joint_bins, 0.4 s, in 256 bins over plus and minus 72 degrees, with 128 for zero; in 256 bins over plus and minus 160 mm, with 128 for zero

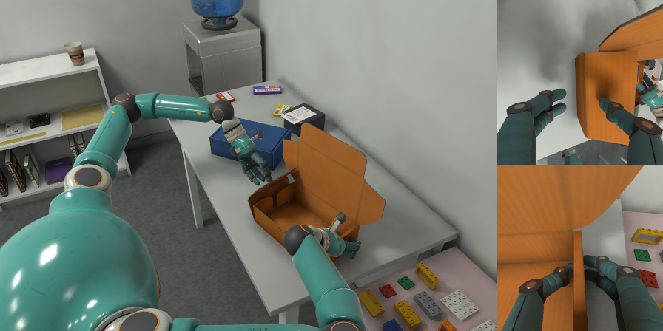R joints 116 65 -87 114 -145 62 -4, 661 -111 37, 79 13 -60, 16 -99 0, 5, tips 0 -11 143, 12 11 145, -12 11 145. L joints 109 87 -69 105 -64 55 -44, 571 178 91, 24 -57 -79, 5 -80 60, 47, tips 0 36 145, 12 -28 147, -12 -28 146. Torso joints 304. Base. Camera 119 -612 855, 36 70 -62, 87 -49 -4

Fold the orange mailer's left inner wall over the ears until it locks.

128 128 128 128 128 128 128 0 128 128 128 128 128 128 128 128 128 144 114 117 136 92 132 161 103 128 126 129 128 127 128 128 127 128 128 128 128 128
